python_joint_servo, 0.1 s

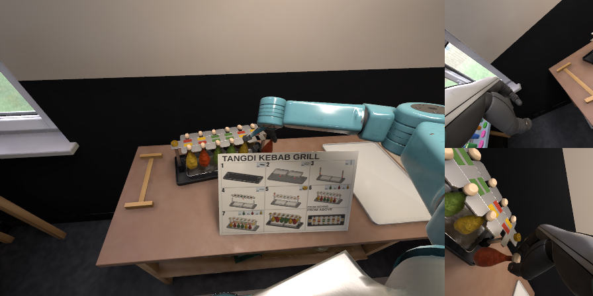R joints 76 54 -86 104 32 -89 62, 517 -371 189, -10 -42 -90, 96 -28 2, 8, tips 15 30 124, 15 61 126, 7 45 63. L joints 124 75 -113 112 76 -63 40, 489 372 334, 0 0 -100, -100 0 0, 20, tips 15 -22 124, 15 -71 126, 6 -43 74. Torso joints 391. Base. Head -20 46. Camera 118 -27 629, 66 -24 -71, -34 -94 0
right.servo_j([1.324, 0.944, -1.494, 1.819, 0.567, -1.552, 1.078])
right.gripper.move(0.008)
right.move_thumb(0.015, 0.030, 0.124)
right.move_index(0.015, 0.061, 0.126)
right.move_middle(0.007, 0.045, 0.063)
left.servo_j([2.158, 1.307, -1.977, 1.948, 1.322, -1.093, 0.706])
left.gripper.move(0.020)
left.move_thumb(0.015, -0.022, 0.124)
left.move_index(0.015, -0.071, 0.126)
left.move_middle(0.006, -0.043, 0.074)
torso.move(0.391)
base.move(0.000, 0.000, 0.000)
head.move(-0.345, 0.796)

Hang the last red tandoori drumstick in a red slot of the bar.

right.servo_j([1.322, 0.832, -1.487, 1.752, 0.559, -1.593, 1.095])
right.gripper.move(0.000)
right.move_thumb(0.017, 0.038, 0.122)
right.move_index(0.017, 0.054, 0.124)
left.servo_j([2.159, 1.307, -1.977, 1.949, 1.322, -1.093, 0.707])
left.gripper.move(0.021)
head.move(-0.343, 0.796)
